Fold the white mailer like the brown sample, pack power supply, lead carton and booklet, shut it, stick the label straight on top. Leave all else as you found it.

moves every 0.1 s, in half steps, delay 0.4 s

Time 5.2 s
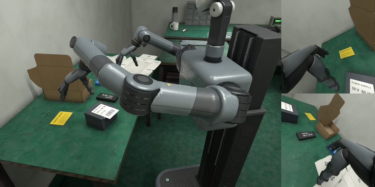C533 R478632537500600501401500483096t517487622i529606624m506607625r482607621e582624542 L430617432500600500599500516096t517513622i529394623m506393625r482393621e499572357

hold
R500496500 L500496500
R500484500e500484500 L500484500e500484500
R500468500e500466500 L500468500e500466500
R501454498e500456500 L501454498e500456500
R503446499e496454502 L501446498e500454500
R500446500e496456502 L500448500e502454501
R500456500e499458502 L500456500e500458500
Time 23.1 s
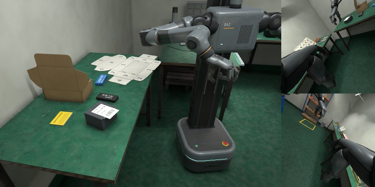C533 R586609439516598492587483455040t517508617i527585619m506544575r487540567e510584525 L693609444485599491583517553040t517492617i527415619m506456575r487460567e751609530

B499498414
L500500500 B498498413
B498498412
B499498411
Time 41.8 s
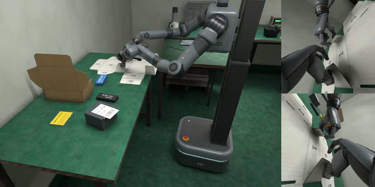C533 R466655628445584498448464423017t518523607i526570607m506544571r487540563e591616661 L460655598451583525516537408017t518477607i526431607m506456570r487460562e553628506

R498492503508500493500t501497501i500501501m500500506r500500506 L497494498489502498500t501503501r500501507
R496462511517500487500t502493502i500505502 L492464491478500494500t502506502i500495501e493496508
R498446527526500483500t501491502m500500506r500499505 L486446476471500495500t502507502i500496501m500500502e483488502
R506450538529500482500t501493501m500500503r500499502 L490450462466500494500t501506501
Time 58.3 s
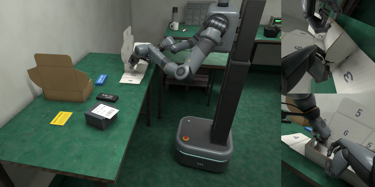C533 R511653596468592478405470512003t517530608i525556604m506544567r487540559e619632659 L480656581448586504494502400000t516463607i524449607m506455564r486457557e558627490

Rt501502498r500500501 L498528499498502536500
Rt500503498 L498526499499502537500
L498526499499500537500
Rt500504498 L498524499498500536500
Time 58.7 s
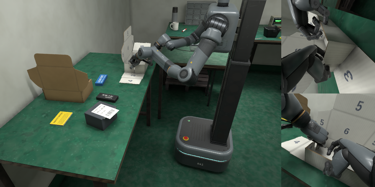C533 R507652597475591466403478513010t517527609i526564609m506544575r487540566e615628663 L480657581434575505494502400000t515463607i524449607m506455564r486457557e563629489

L498522499498500531500
L498518499498502527500
Rt500505497 L498518499498502520500
R495500501t500503497i500503500 L498520496497500517500
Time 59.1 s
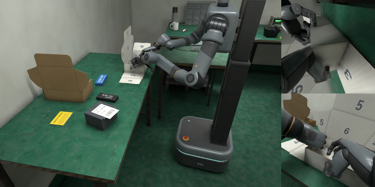C533 R506652597475591466403478513011t517526608i526564609m506544575r487540567e615628663 L479657581417555506494502400000t514464608i524449606m506455564r486457557e574635489

R502490504503496502500
R511474509509492505500t500501498i500503500 L500522496497500512500
R521454531514486504500t500497499i500504500
R529438554516480500500t500496501i500502500 L498522496
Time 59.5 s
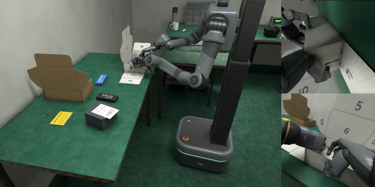C533 R506652597475591466403479513011t517527608i526564609m506544575r487540567e615628663 L479656582410543507493502400000t514464609i524450606m506455564r486457557e580638492

R528436567515476502500t500493501i501504500
R521442568514474504500t500495501
R510464543508482502500 L498522496t507477485
R501488514t500499501
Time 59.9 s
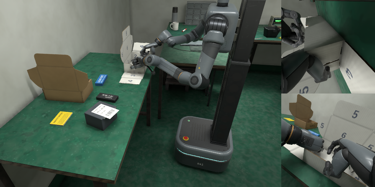C533 R510644602475592471403475503013t517526606i526569609m506544575r487540567e616625668 L479656581410543506494501400000t514464609i524450607m506455564r486457557e581638492

hold
hold
R497502501
Ri500501501
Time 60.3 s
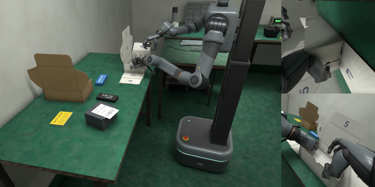C533 R515634613477594475404474487020t517521607i526572609m506544575r487540567e620609682 L479656582410543506494501400000t514464609i524450607m506455564r486457557e581638492

Rt500496506i500506508m500501508r500499503
Rt499486513i501518515m500506526r501498518
Rt500474514i502528513m500532544r499519545
Rt500473508i502523506m500554539r496552550
Rm500549521r495566532
Ri501505499
